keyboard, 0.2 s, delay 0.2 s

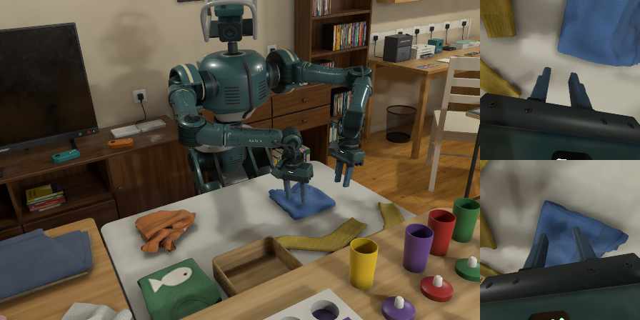R 146 671 1131, 8 100 6, -87 4 50, 42. L 305 649 1181, -13 99 -7, -47 0 88, 31. Base. Camera 1496, -2 42 91, 100 6 0

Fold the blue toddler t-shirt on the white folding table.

R> a1 f3 s6 i1 e7 x2 L> a10 f7 s3
